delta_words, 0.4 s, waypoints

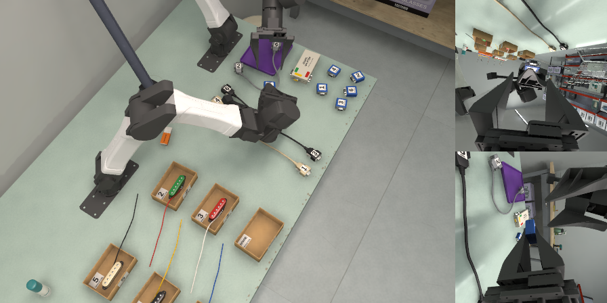R 92 1019 754, 30 30 91, 5 -95 29, 15. L 98 989 811, -4 52 -85, 100 2 -4, 65. Camera 1961, -2 88 47, 100 2 0

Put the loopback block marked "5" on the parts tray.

R right 0 close 10 L right 1 down 8 near 17 tipaway 1 cw 1 close 10
